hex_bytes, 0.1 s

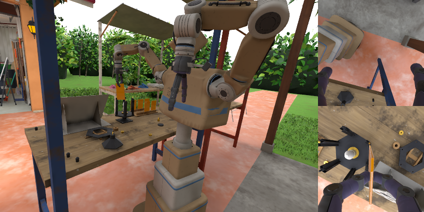R -322 169 1301, 11 99 -6, -26 -3 -97, 0, tips 0 -7 145, 0 7 146. L 75 105 502, 0 100 0, -40 0 -92, 126, tips 0 75 146, 0 -74 147. Base. Camera 515, 2 24 97, 100 -9 0

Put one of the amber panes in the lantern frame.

7F57FC81A800800800FFF800800800800800800800800800800800800000800800800800800800800800800
